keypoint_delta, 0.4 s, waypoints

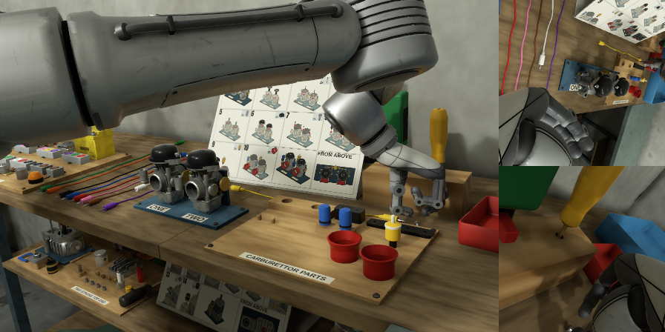R 272 361 788, 3 100 0, 99 -3 -13, 4, tips 17 36 122, 19 65 124, 7 47 80, -11 43 71. L -414 115 1092, 28 -18 -94, -47 -88 3, 22, tips 15 -31 134, 25 -69 136, 6 -70 135, -11 -70 131. Base. Camera 1204, -2 30 95, 100 8 0

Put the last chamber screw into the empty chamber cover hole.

R500517501499500500499500500t500500500i500499500m500500500r500500499 L500500500497497501502505501t500500500i500500500m500500500r500500500 B500500500
